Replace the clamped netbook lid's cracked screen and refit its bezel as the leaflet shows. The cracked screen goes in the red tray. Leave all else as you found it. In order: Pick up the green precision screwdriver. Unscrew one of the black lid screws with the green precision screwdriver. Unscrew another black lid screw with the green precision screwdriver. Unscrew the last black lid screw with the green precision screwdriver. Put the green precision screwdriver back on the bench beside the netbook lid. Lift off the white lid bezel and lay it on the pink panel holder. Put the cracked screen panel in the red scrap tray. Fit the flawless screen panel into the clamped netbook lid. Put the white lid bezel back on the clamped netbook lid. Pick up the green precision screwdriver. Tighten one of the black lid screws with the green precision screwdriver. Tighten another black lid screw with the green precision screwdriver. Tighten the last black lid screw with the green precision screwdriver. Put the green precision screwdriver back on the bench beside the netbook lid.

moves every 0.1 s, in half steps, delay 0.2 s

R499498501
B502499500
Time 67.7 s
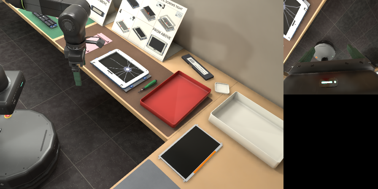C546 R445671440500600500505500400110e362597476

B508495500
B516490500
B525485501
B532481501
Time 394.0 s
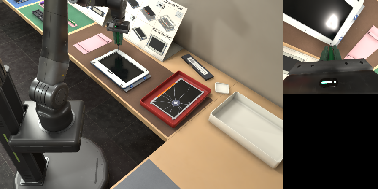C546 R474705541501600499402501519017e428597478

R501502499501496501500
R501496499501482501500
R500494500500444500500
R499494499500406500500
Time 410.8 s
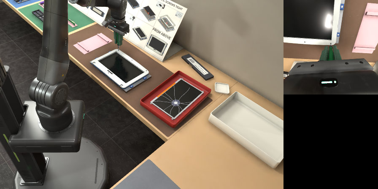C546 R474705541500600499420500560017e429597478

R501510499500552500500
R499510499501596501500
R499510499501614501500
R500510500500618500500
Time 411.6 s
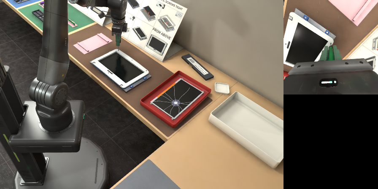C546 R474705541499600501533500595017e429597477

R500510500500618500500
R500510500500618500500
R500510500501620501500
R500510500503620500500
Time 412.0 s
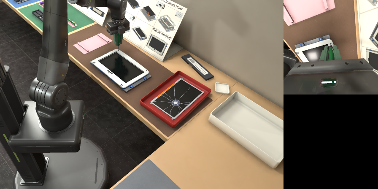C546 R474705541500600501594500534017e428596477

R501510499501618501500
R501510499501618501500
R501510499501620501500
R501510499500620500500
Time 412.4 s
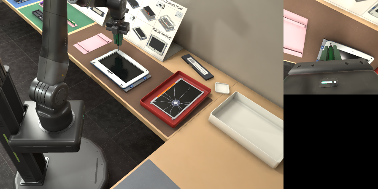C546 R474705541501600501585500447017e428596477

R501510499500618500500
R501510499501618499500
R501510499501620499500
R501510499501620501500
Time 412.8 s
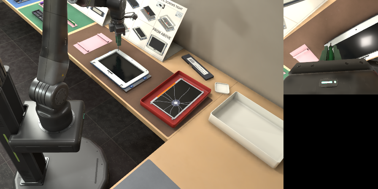C546 R474705541502600500512500401017e428596477

R500510497501618501500
R500510497500618500500
R500510497500618500500
R500510497501620501500
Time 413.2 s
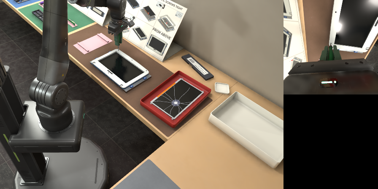C546 R474705541501600499430501429017e428597478

R500510497501620501500
R500510497500610500500
R500510497499568501500
R500510497500524500500
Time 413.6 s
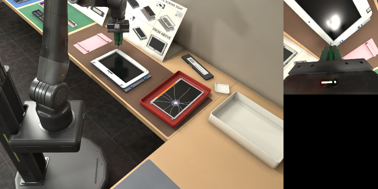C546 R474705541500600499400500508017e428597478

R500510497500506500500
hold
R500508497
R500502497500496500500
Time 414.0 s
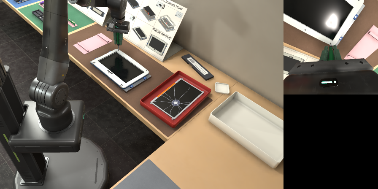C546 R474705541500600499402500519017e429597478

R500496497500482500500
R500494497500444500500
R501494499500406500500
R501496499500390500500
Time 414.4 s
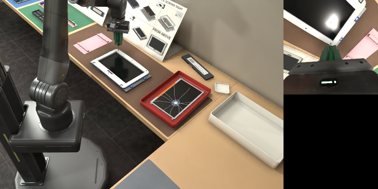C546 R474705541500600499400500497017e428597477

R501498499500388500500
R499500499500386500500
R499500499500386500500
R499498499501388499500
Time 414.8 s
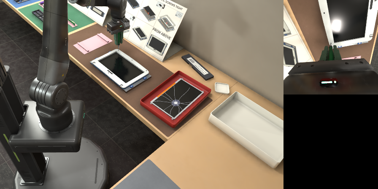C546 R474704541501600499437500422017e428596477

R500498497501388499500
R500498497499386499500
R500500500499386499500
R499500499500386500500
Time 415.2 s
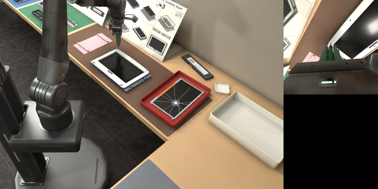C546 R474704541502600501508501400017e428596476

R500500497500386500500
R500498497500386500500
R499498499499386499500
R499498499499388499500
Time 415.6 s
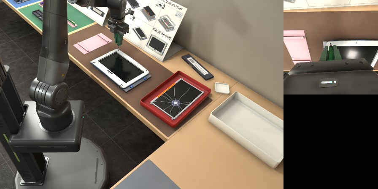C546 R474704541501600502588500452017e428596476

R499500499500388500500
R499500499500386500500
R499498499500386500500
R499498499500386500500
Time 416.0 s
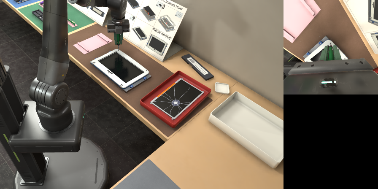C546 R474704541500600501593500537017e428596477

R500498497500386500500
R500498497501386499500
R500500497501386499500
R500500497500386500500
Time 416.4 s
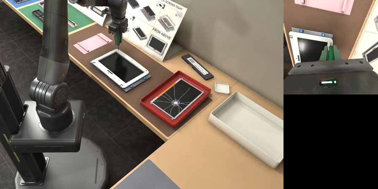C546 R474704541499600501531500595017e428596477

R501498499500386500500
R501498499500388500500
R499500499500394500500
R499508499501426499500
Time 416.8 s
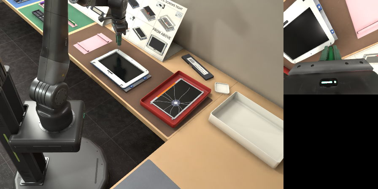C546 R474704541499600499447500585017e429597477

R500514497501464499500
R500512497500488500500
hold
hold
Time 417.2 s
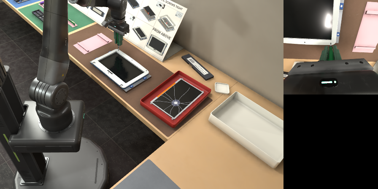C546 R474705541500600500420500560017e429597478

R500512497500550500500
R500512497500600500500
R499512499500618503500
R499512499500620503500
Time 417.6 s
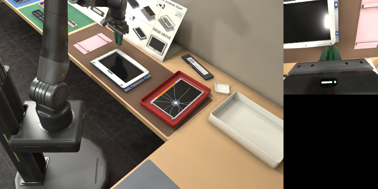C546 R474705541500600500447500585017e429597478

R500512497499618501500
R500512497499618501500
R500512497500620500500
R499512499500620500500
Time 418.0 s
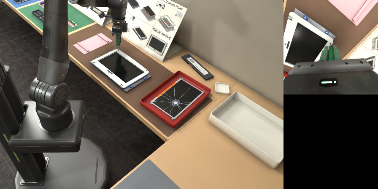C546 R474705541499600501533499595017e429597477

R499512499500618503500
R499512499500618503500
R500512497499620501500
R500512497500620500500
